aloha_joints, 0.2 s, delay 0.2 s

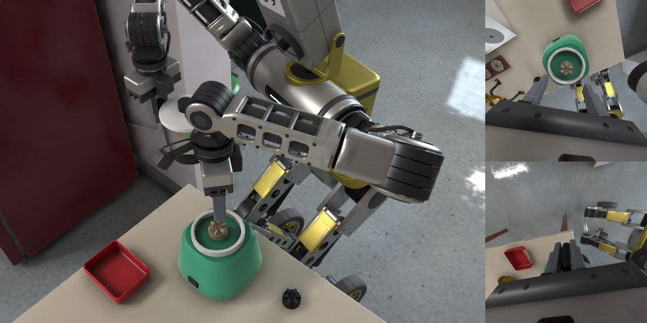R joints 148 29 -120 105 -43 85 -47, 361 -114 973, 0 -1 -100, -96 -28 0, 16. L joints 142 39 -115 101 -50 95 -149, 383 173 987, 0 0 -100, -40 -92 0, 67. Torso joints 219. Base. Camera 624 630 1609, -38 -59 -72, -84 55 0
[2.484, 0.685, -2.000, 1.758, -0.872, 1.658, -2.607, 0.61, 2.578, 0.514, -2.090, 1.824, -0.743, 1.482, -0.821, 0.14, 0.219, 0.000, 0.000, 0.000]

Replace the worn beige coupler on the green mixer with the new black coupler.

[2.434, 0.715, -2.033, 1.851, -0.935, 1.558, -2.558, 0.51, 2.577, 0.520, -2.089, 1.824, -0.739, 1.480, -0.824, 0.00, 0.220, 0.000, 0.000, 0.000]
